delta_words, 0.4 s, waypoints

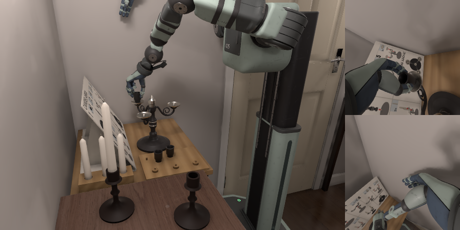R -196 -24 1071, -25 89 -39, -36 28 89, 81, tips 13 -10 103, 18 89 104, 3 90 105, -11 90 102. L -153 312 991, 0 100 -1, 90 -1 -43, 25, tips 13 -19 105, 20 -57 105, 5 -57 105, -9 -37 46. Base. Camera 515, 0 38 93, 100 1 0

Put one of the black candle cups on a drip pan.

R away 1 tipaway 0 L down 1 cw 53 close 15t501483496i499509498m500506498r500500500 B500500500
